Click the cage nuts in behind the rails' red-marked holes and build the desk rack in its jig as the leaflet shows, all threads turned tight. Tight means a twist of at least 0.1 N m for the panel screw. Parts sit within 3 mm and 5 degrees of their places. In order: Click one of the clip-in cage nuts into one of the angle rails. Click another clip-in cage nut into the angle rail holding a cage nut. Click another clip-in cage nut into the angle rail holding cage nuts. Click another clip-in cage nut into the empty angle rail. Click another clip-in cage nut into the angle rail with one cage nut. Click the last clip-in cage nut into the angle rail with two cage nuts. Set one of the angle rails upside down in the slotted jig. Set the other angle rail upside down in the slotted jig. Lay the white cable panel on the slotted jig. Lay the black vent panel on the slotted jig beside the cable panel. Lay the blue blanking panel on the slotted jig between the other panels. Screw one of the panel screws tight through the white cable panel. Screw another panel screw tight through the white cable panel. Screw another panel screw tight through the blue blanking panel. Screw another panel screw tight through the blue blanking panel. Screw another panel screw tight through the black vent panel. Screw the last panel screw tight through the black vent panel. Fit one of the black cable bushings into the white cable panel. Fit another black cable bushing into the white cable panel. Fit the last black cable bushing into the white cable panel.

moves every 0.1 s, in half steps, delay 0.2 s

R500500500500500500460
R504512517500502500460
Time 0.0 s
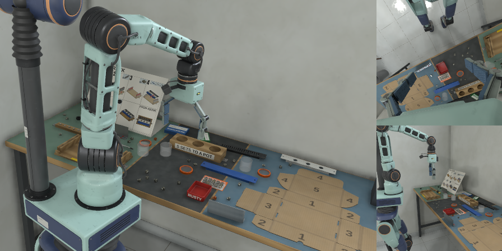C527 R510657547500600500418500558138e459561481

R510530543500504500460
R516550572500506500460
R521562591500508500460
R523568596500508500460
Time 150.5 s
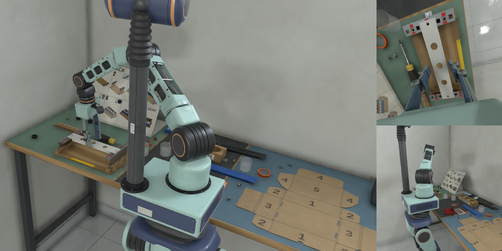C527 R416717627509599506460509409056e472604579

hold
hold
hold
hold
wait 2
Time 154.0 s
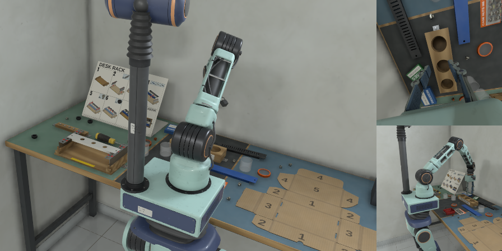C527 R540711656502600501465502407056e542592582

R612502527
R624502530499498502500
R618508528
R598528524500500500500
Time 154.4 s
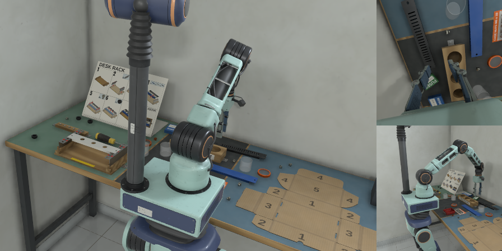C527 R561712661500600501466501406056e551599584

R571550517
R541560511
R517556505
R504536502501498498500
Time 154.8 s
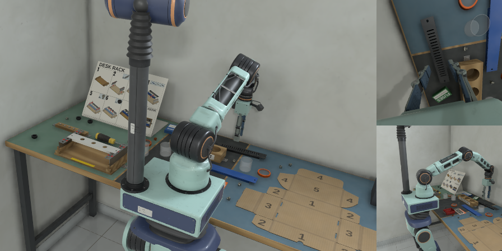C527 R580719666499600500466499406056e561612587

R499512502
R497500501500500500500
R498500499
hold
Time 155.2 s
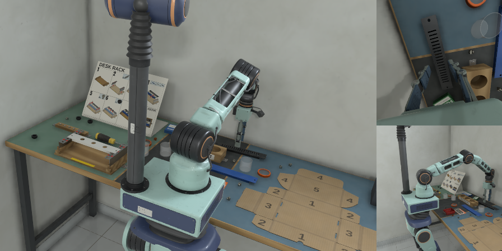C527 R582725666500600500467500406056e562618589

hold
hold
R500520496500500500493
R500540494
R500544494
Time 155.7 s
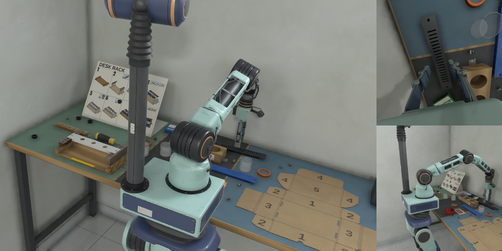C527 R581725666500600500466500406056e562618589

R501530498501500498500
R501516498
R500506500
hold
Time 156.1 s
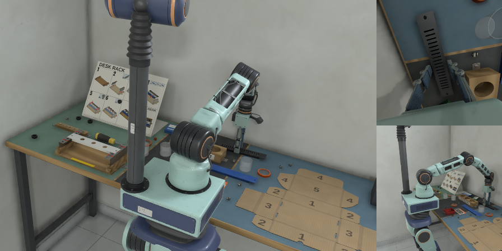C527 R582733665500600500466500406049e563621590

R500500500500500500460
R500500500500500500460
R500500500500500500460
R500500500500500500490
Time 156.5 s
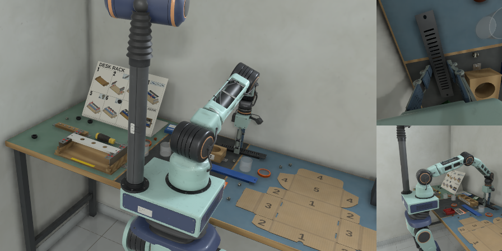C527 R582734665500600500466500406045e563621591

R500500500500500500490
R500500500500500500490
hold
hold
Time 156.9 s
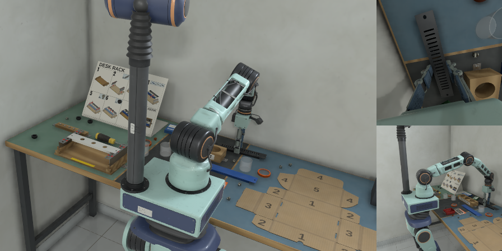C527 R582734665500600500466500406043e563621591

R500464500
R496426498
R482396497
R459396494
R421424491500502500500
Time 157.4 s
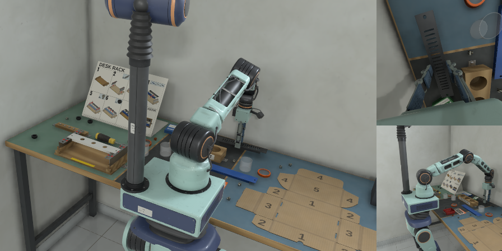C527 R581724665500600500466500406043e562616589

R389464486
R372488484
R377496483497502501500
R398500485
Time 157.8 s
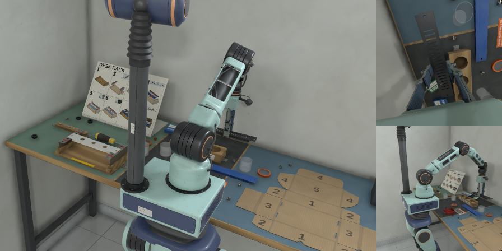C527 R562710663501600501466501406043e554602584

R418500488
R435500490
R437498491
R414498488500502500500
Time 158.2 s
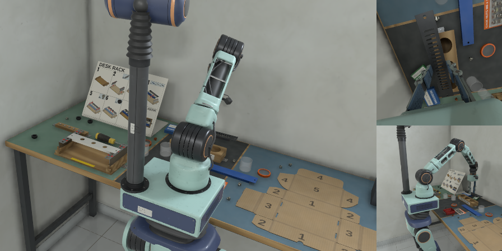C527 R541710659500600500465500406043e544595584

R393498486
R398500485
R420500488
R437498491
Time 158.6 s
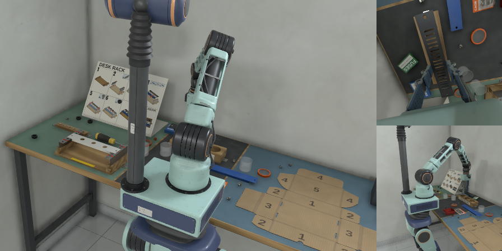C527 R522710656501600500464500407043e536592584

R435500490499502502500
R411500489
R391500485
R400498486
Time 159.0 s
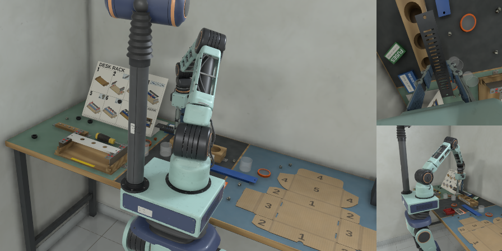C527 R507710654500600499463499407043e528591585

R427498489502502501500
R437498491
R432500491
R408500487
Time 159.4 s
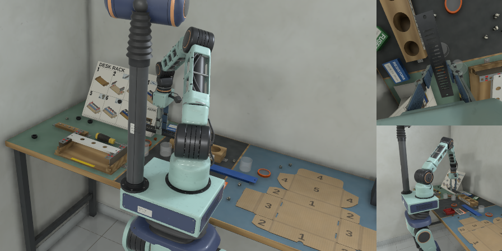C527 R487710651500600500462500408043e518591585

R391500485
R402498485500502500500
R427498489
R438498492
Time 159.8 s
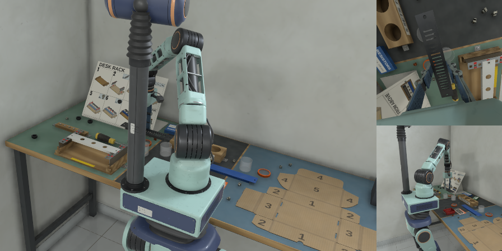C527 R467710649500600500462500408043e508593586

R430498490
R406500487500502500500
R383500484
R374502484
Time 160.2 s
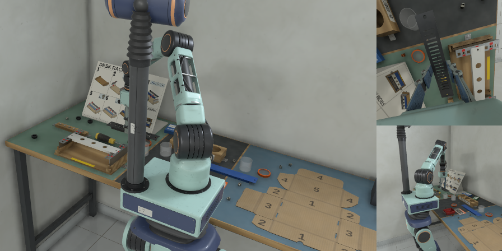C527 R451710646500600499461499408043e500596587

R381506483
R408520487502502501500
R443528491
R474522496
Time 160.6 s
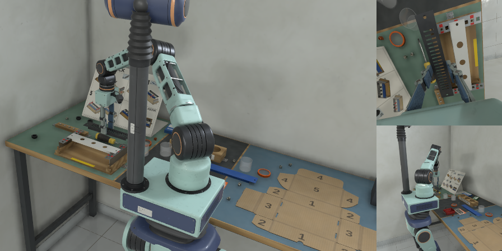C527 R426711643501600499460500408043e484604587

hold
hold
hold
hold
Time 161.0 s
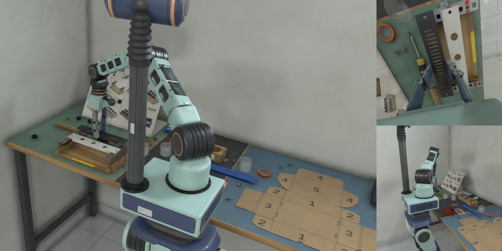C527 R420715642500600500459500409043e479609587

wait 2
R500512500
R500524500
R499524502
R500514500
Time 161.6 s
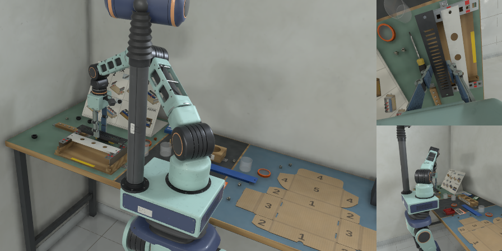C527 R420716642500600500459500409043e479610587

R500504500
hold
hold
R500500500500498500510
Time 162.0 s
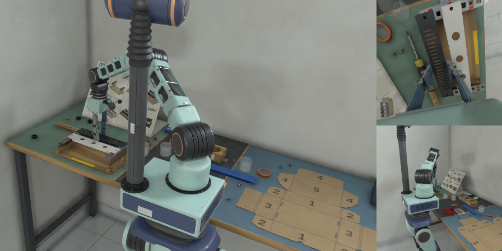C527 R420720642500600500459500409043e478612588

R500500500500498500505
hold
hold
hold
R502498501492500503500
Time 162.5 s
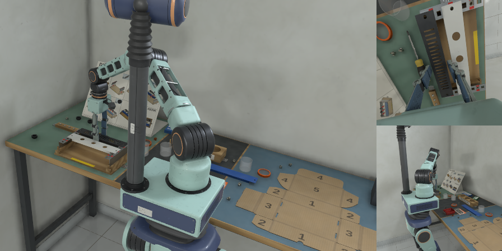C527 R420720642500600500460500408048e478612588

R503496503486500507500
R501498507484502508500
R501498503484500506500
R507498494490500504500
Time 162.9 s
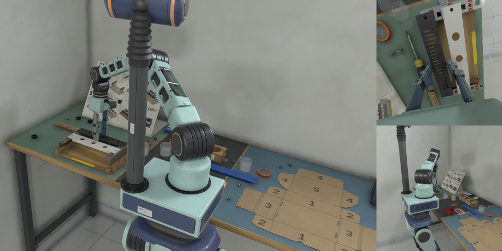C527 R421719642498600495460495408048e480614590

R512498486
R507500479
R497500477
R492500482
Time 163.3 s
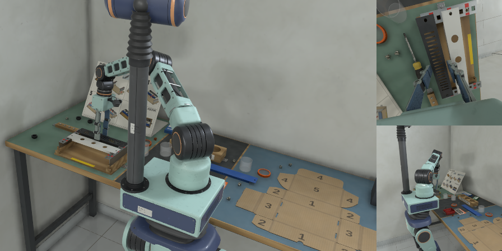C527 R422719641495599487460486409048e483616592

R494500489
R498500495
R499500497
hold
